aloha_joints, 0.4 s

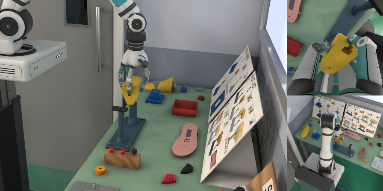R joints -17 22 120 1 39 -146, 487 135 1035, -2 1 -100, -95 31 2, 70, tips 0 -34 152, 53 -13 147, 23 34 153, -30 46 150, -45 -15 150. Torso joints 805. Base. Camera 820 -1131 1521, -21 90 -37, 97 24 3
[-0.297, 0.391, 2.091, 0.019, 0.673, -2.547, 0.45, 0.000, -0.034, 0.152, 0.053, -0.013, 0.147, 0.023, 0.034, 0.153, -0.030, 0.046, 0.150, -0.045, -0.015, 0.150, 0.805, 0.000, 0.000, 0.000]

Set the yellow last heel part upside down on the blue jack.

[-0.296, 0.410, 2.092, 0.019, 0.652, -2.547, 0.35, 0.000, -0.015, 0.146, 0.039, -0.015, 0.145, 0.017, 0.022, 0.150, -0.024, 0.031, 0.148, -0.039, -0.011, 0.149, 0.805, 0.000, 0.000, 0.000]
